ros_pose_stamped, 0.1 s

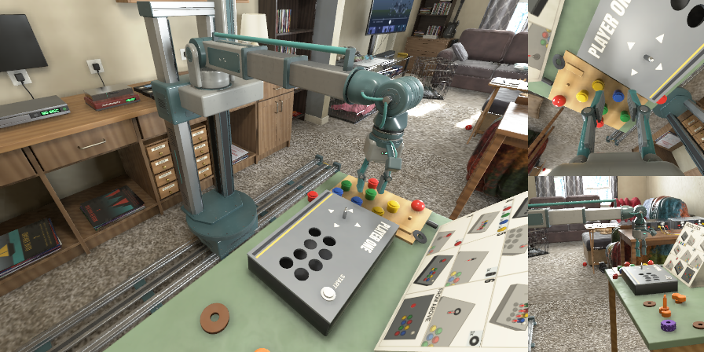R 843 -111 128, 0 -1 -100, -81 -59 0, 38. Base. Camera 1004 -672 513, -57 60 -57, 72 69 1
pose: {position: {x: 0.8433, y: -0.1111, z: 0.1276}, orientation: {x: 0.891, y: -0.454, z: 0.001, w: 0.002}}
gripper: {position: 0.0378}
base: {forward: 0.0000, left: 0.0000, turn_left: 0.000}

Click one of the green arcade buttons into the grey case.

pose: {position: {x: 0.8287, y: -0.0489, z: 0.1246}, orientation: {x: 0.891, y: -0.454, z: 0.000, w: 0.001}}
base: {forward: 0.0000, left: 0.0002, turn_left: 0.000}
